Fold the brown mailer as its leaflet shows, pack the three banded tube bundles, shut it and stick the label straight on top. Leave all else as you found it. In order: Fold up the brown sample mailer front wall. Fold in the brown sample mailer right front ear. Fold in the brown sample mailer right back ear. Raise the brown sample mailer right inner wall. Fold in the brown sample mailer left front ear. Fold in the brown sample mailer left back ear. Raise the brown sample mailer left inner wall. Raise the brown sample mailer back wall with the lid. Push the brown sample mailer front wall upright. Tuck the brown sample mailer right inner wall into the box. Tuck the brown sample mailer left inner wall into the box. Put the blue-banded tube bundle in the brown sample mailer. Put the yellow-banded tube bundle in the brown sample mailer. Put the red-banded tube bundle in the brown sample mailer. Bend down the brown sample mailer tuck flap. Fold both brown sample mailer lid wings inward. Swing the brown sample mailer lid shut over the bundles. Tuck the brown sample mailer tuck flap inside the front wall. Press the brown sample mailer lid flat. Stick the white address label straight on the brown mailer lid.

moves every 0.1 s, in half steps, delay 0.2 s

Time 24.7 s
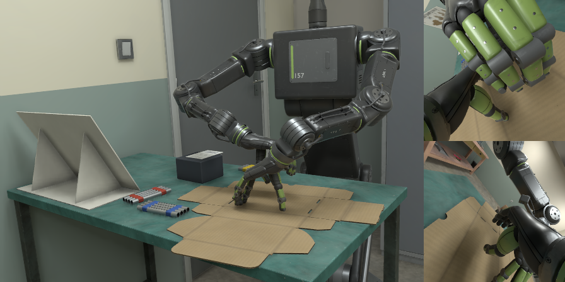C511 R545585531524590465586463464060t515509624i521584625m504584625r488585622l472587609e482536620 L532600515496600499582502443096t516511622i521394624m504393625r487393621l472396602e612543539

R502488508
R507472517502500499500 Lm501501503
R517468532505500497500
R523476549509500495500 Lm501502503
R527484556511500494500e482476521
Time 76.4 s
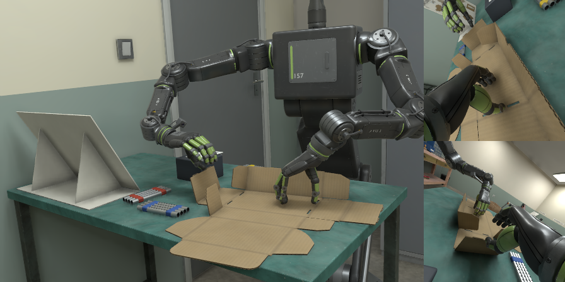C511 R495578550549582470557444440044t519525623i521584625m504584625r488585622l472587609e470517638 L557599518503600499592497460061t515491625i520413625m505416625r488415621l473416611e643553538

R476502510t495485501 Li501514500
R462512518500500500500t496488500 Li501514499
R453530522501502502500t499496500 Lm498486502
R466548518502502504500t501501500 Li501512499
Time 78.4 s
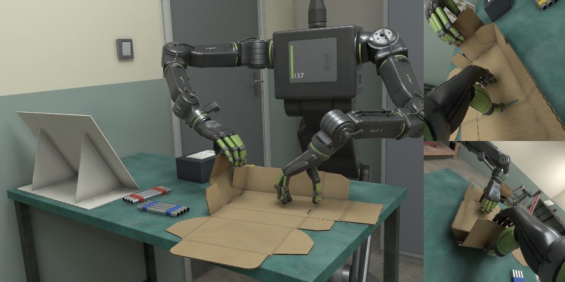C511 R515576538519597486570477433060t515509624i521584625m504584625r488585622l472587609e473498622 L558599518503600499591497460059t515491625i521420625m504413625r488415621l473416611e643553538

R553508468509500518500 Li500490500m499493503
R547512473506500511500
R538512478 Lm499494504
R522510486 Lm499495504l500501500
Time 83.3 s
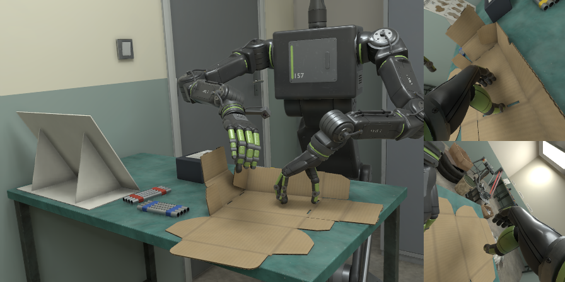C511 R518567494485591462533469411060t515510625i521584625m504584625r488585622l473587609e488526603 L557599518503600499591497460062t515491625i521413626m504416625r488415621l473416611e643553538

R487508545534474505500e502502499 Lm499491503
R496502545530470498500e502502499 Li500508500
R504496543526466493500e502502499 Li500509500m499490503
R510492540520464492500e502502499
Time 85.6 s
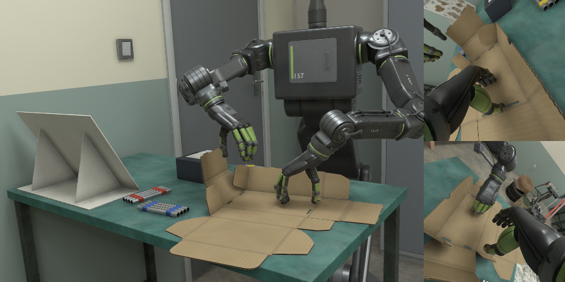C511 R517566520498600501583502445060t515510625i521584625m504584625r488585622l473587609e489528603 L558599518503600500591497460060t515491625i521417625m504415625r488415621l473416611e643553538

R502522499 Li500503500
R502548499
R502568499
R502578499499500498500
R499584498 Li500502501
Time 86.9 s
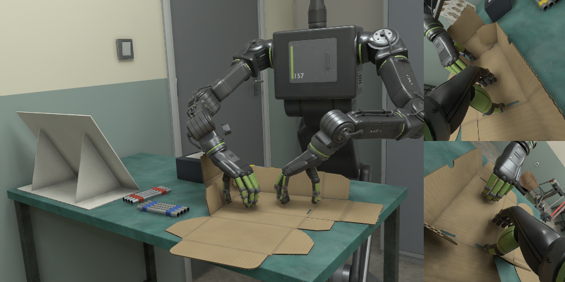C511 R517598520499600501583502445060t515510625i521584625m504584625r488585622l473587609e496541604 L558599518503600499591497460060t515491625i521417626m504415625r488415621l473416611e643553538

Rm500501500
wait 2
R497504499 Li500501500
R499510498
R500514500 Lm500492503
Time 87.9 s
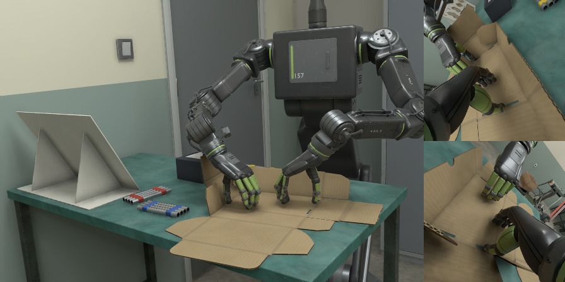C511 R517599520500600499583500445058t515510625i521583625m504583624r488585622l473587609e496542604 L558599518503600499591497460061t515491625i521416625m504414625r488415621l473416611e643553538

R502534499t500500499
R504534498m499504502 L509538500i500501500
Ri500504501m499506502 Lm501494503
Rt500502500i500506501
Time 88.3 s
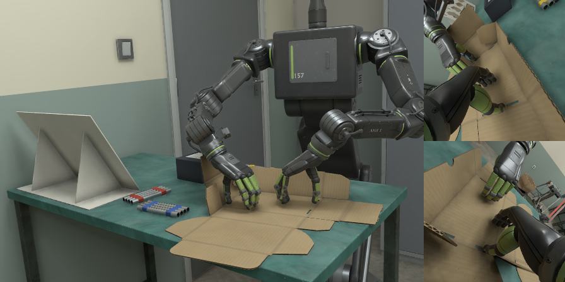C511 R518599520501600498583498445058t515508624i521581625m504581625r488585622l473587609e497543604 L558599518503600499592497460061t515491625i521416625m504415625r488415621l473416611e643553538

Ri499507501m499508502
Rt500502500i499508501m499509502 Li500499500
R500536500 L511524499
Rt500502501i499509501m499510502 L508500498
Ri499510500 L513478504501498493500
Rt499503500m499510501 L522460516503490501500m501498501
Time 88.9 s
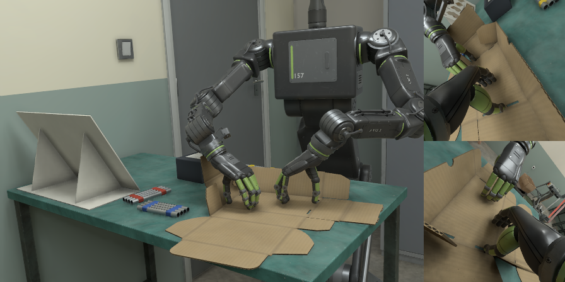C511 R517599520502600498583497445057t515509624i521581625m504582625r488585622l473587609e497543603 L558599518504600498592496460061t515491625i521416625m503414626r488415621l473416611e643553538

Ri498511500 L530452523505482509500m500505498
R503534501i498511500m499510502 L536454526505478513500m500506497
Ri498511500m499509502 L537454524505476518500m500505498
Rt498501500i497512500 L535448520506474520500
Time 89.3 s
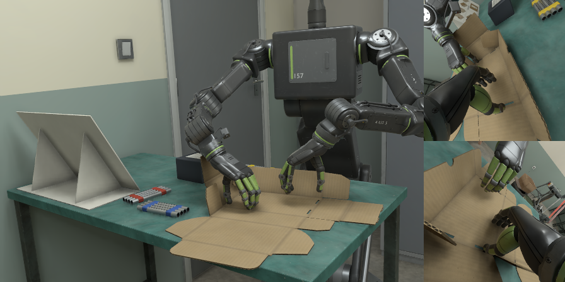C511 R517599519502600498583497445058t516510624i522582625m504584625r488585622l473587609e497543604 L562591522502600500594498467063t515491625i521416625m504411628r488415621l473416611e651553539

L538452521506474520500
Ri497512500 L546464528507476521500l500501500
Ri498511499 L554482535508478523500l499498499
Rt498501500 L559502539506480524500
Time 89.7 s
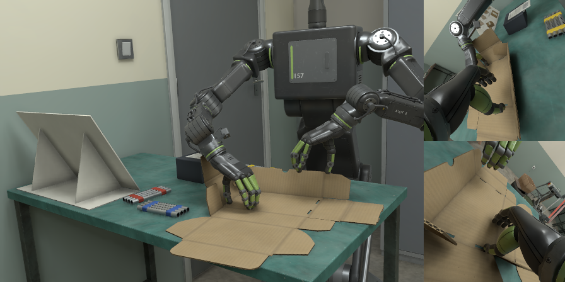C511 R517599519502600498583497445059t516510624i521584626m504585625r488585622l473587609e497543604 L570580527488599502598512486061t515491625i521416625m504415626r488415621l473415610e667554544

Ri499507499 L551516528503478523500l499495498
Rt499504500i501498500m500503501 L534524505499476521500
Rt500511500i502492501m500500502 L518532482496474518500
R498534505t500518499i502488501m500498501 L504538464494474514500
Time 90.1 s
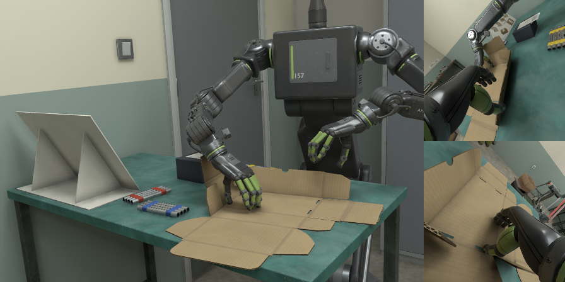C511 R518599519501600498583498445065t516508624i519594625m504583624r488585622l473587609e497543603 L582579535470595502595530503061t515491625i521416625m504415626r488415621l473417611e688554557

R498536505t500521498i501486501m500497501 L499542462493476513500
Rr500497500l500497500 L498544470494482510500
Ri501487501m499498501 L498540479497488506500
Rt500520498 L498534488497494504500
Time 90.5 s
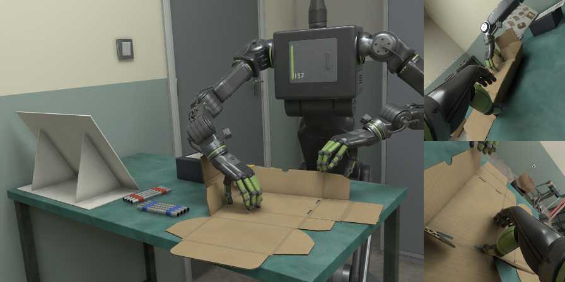C511 R518599519501600498583498444064t516508624i520593625m505582624r488585622l473587609e497543603 L584586529459591491589542519061t515491625i521416625m504415626r488415621l473417611e693557567

Rt500519498i501488501 L499524494498498501500
L498512496
hold
hold
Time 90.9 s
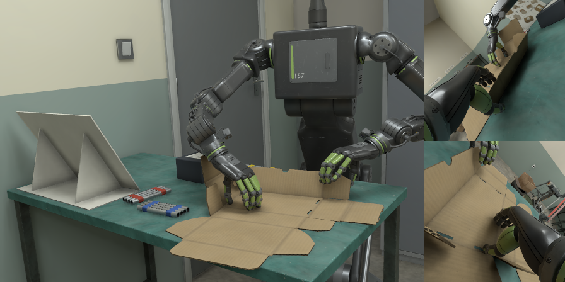C511 R518599519501600498583498444064t516508624i520593625m505583624r488582622l473584609e497543603 L584593527456589486586546523061t515491625i521416625m504415626r488415621l473417611e692559571

Rt499518499
hold
Rt499517499m499499501
Ri501489501 L495502494
L492502493
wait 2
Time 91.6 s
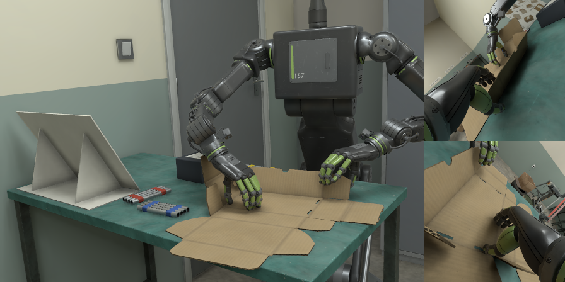C511 R518599519501600498583498444064t516508624i520593625m505583624r488582622l473584609e497543603 L583594526457589486586546523061t515491625i521416625m504415626r488415621l473417611e692560570

hold
L493496481501498502500
L486492464501498506500
L478488453501504506500
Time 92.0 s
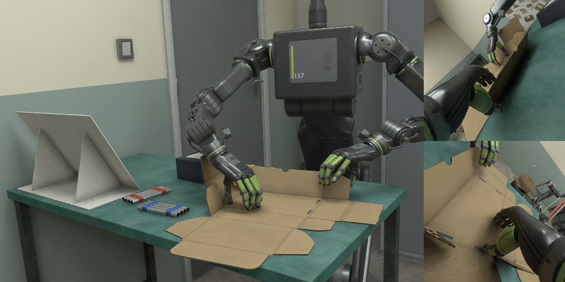C511 R518599519501600498583498444064t516508624i520593625m505583624r488582622l473584609e497543603 L583594526456589486586546524061t515491625i521416625m504415626r488415621l473417611e691560570

L469484449501508506500
L456482455501516502500
L445484468501522497500
L438484485501526493500t498498500
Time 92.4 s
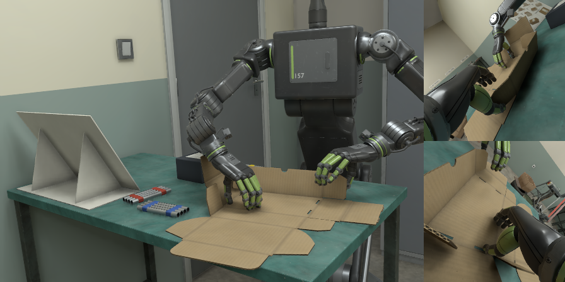C511 R518599519501600498583498444064t516508624i520593625m505583624r488582622l473584609e497543603 L577591516452587489584549521062t516492625i521416625m504415626r488415621l473417611e687559562

L436488502501528488500
L439492518500528487500t498497499
L443496530501528484500t499496499
L452504538500524482500
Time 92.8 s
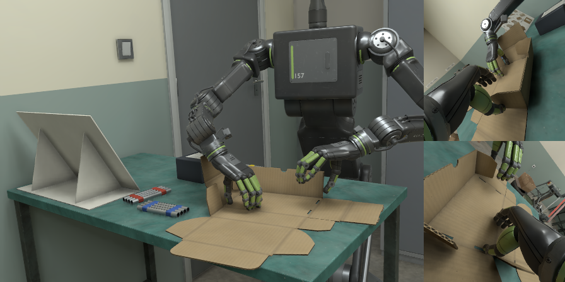C511 R518599519501600498583498444064t516508624i520593625m505583624r488582622l473584609e497543603 L564588515456590499590544503062t515493625i521416625m504415626r488415621l473417611e674559551

L460508545499518485500
L470510543499510489500
L481508533499506494500t501498501
L491504518t502498501
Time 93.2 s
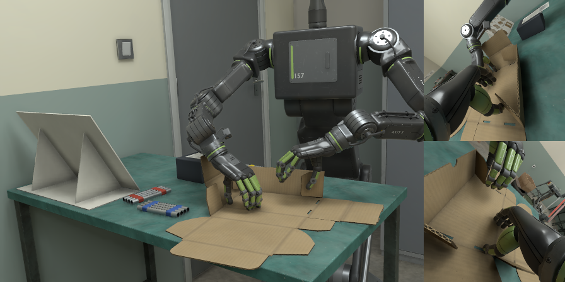C511 R518599519501600498583498444064t517508624i520593625m505583624r488582622l473584609e497543603 L555589524467594504594533487060t513490624i521416625m504415626r488415621l473417611e662558545

Lt502499501
L499502498
Lt502500500
hold
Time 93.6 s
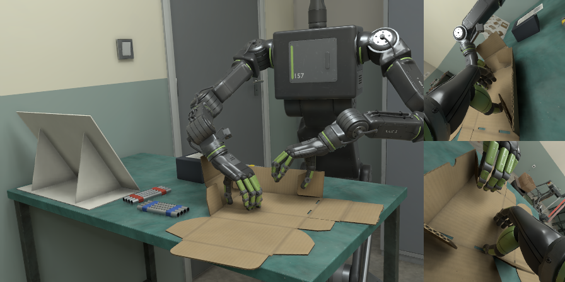C511 R518599519501600498583498444064t517508624i520593625m505583624r488582622l473584609e497543603 L554590528469595504594531486059t514489625i521416625m504415626r488415621l473417611e660558545

hold
L499502498
Lt501501500
hold
hold
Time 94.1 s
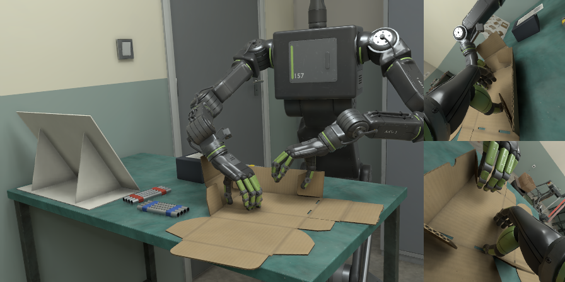C511 R518599519501600498583498444064t517508624i520593625m505583624r488582622l473584609e497543603 L554590528469595505594531486059t515489624i521416625m504415626r488415621l473417611e660559545

L508494480501496502500
L518486461501492506500t501501500
L531476450502488512500
L537466449503482514500
L539454457501480515500t500501500
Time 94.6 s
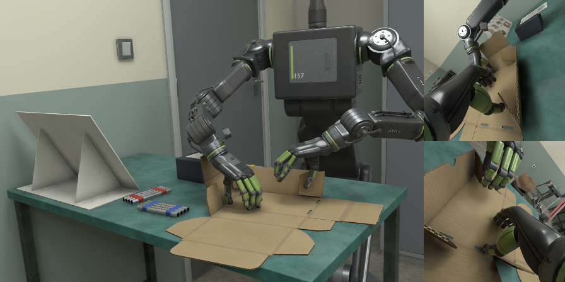C511 R518599519501600498583498444064t517509624i520593625m505583624r488582622l473584609e497543603 L556588524467594504594533488060t515490624i521416625m504415626r488415621l473417611e662558545

L537446467500482513500t499500500
L528458463504484507500
L515478451508488503500
L505508432511492499500
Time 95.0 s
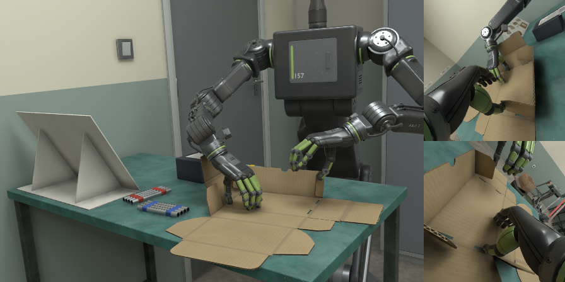C511 R518599519501600498583498444064t516509624i520593625m505583624r488582622l473584609e497543603 L564578515456590499590544501060t516491624i521416625m504415626r488415621l473417611e672555547

L498530418514494497500
L495542412516494496500
L494544411516492496500
L493542409515492494500
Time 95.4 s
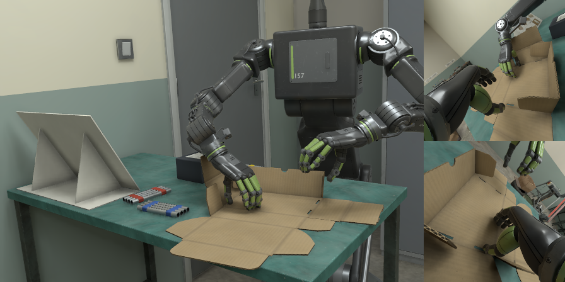C511 R518599519501600498583498444064t516508624i520593625m505583624r488582622l473584609e497543603 L566579501456590503589543511060t515491624i521416625m504415626r488415621l473417611e668554544

L492536412513492495500
L494536431510494497500
L495538455505496497500
L499536476
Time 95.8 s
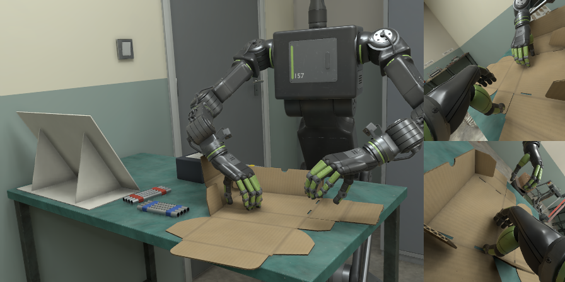C511 R518599519501600498583498444064t517509624i520593625m505583624r488582622l473584609e497543603 L565587482458590512590539521060t515491624i521416625m504415626r488415621l473417611e652551537

L498528488502498499500
L500518496
hold
hold
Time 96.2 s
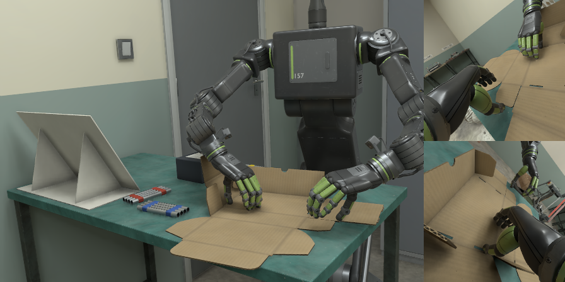C511 R518599519501600498583498444064t517509624i520593625m505582624r488582622l473584609e497543603 L564594476459590514590538524060t515491624i521416625m504415626r488415621l473417611e643549535

L499500498
hold
L499504498
L499510498
L499512498
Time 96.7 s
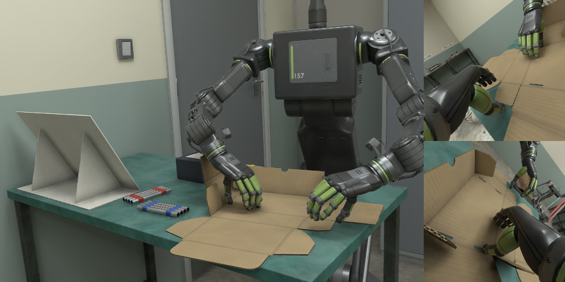C511 R518599519501600498583498444064t517509624i520593625m505582624r488582622l473584609e497543603 L564595476459590514590537524060t515491624i521416625m504415626r488415621l473417611e643549535

L499510498
L499500498
L498500501
hold
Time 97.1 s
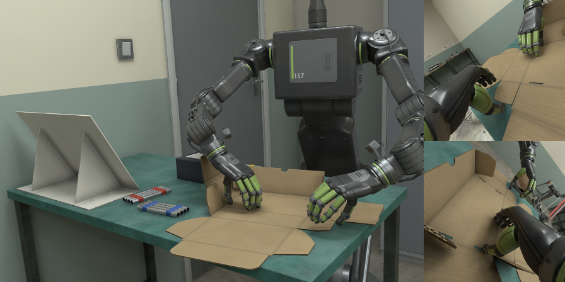C511 R518599519501600498583498444064t517509624i520593625m505583624r488582622l473584609e497543603 L565597476459590514590537524060t516490624i521416625m504415626r488415621l473417611e642549535

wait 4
L497500499
L494500501
L490500503
L488500504
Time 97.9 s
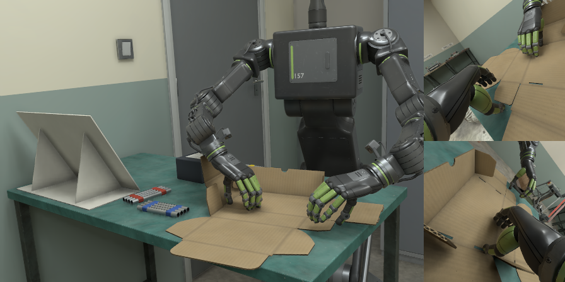C511 R518599519501600498583498444064t517509624i520593625m505582624r488582622l473584609e497543603 L564597477459590514590537524060t515490624i521416625m504415626r488415621l473417611e642550536

L488500504
L488500504
L488500506
L488500506
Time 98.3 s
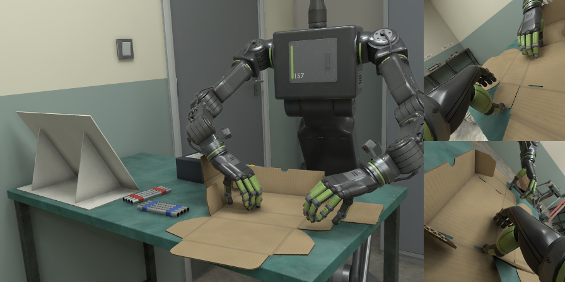C511 R518599519501600498583498444064t517509624i520593625m505582624r488582622l473584609e497543603 L562596477459590514590537524060t515491624i521416625m504415626r488415621l473417611e642550536

L499500498t503497500
L501502497t504495500
Lt504495500
Lt504496500
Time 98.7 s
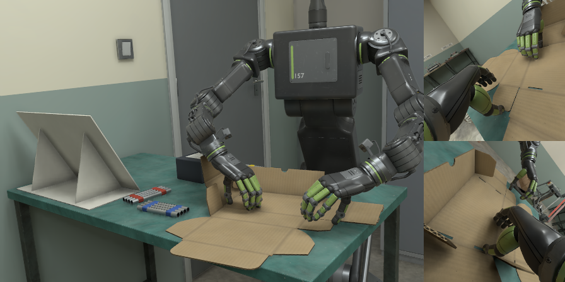C511 R518599519501600498583498444064t517508624i520593625m505582624r488582622l473584609e497543603 L561596478459590514590537524063t512493624i521416625m504415626r488415621l473417611e642550536

Lt504495500
hold
Lt505495501
L496502502t505494501
L495504503
L496502505501500502500
L495498503502500504500t505494500
L495488503504500507500t506494500
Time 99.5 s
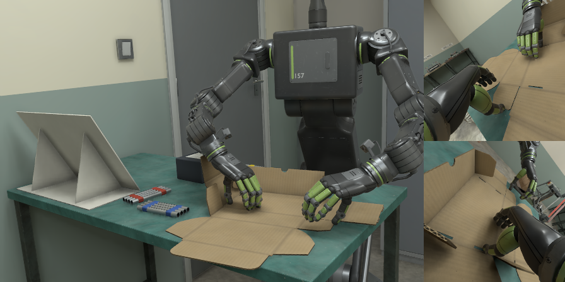C511 R518599519501600498583498444064t517508624i520593625m505582624r488582622l473584609e497543603 L562596478459590514590537524062t514492625i521416625m504415626r488415621l473416611e642550536

L496476502506500512500
L493468504510500515500t507493500
L488462506510498515500
L479458511509498513500t508492500
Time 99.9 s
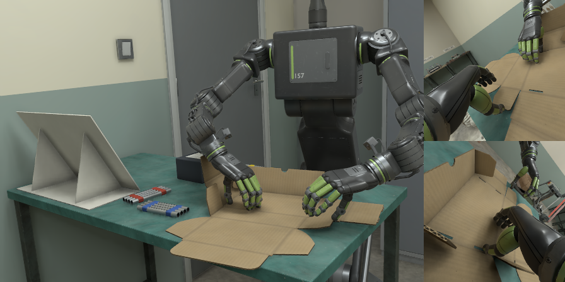C511 R518599519501600498583498444064t517508624i520593625m505582624r488582622l473584609e497543603 L562593478453587516587542524062t513492624i521416625m504415626r488415621l473416611e642550536

L474462516507500510500
L465470520504500507500t509491500
L459478521
L451488528498500496500t505496500
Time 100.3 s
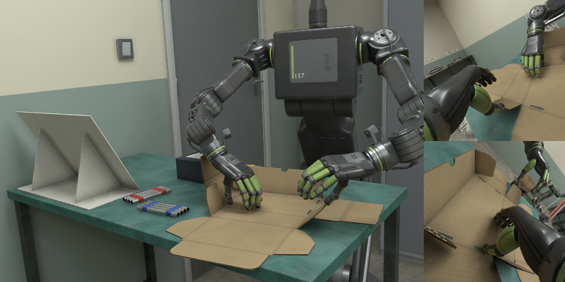C511 R518599519501600498583498444064t517508624i520593625m505582624r488582622l473584609e497543603 L559583480447582520584548527059t515489624i521416625m504415626r488415621l473416611e643550536

L441492530494500488500t502501500
L438502532489498479500t500505500
L440514531485498472500t498506500
L449528527483500468500t497507500
